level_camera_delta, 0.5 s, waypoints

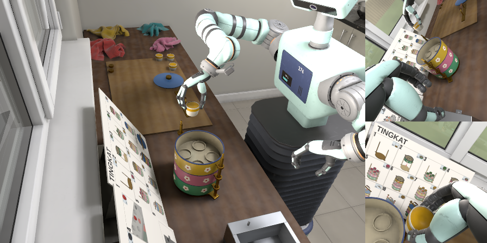R 59 528 745, 3 94 -33, -100 0 -9, 38, tips 13 12 105, 18 63 105, 4 64 105. L 346 522 490, -7 100 4, 86 8 -50, 38, tips 13 -14 104, 18 -65 105, 4 -65 105. Base. Camera 796, 3 62 78, 100 -5 0

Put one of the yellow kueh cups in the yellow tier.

R522520387499532500485t500510499i500495499m500495499 L500500500500500500501t500500500i500500500m500500500 B500500500
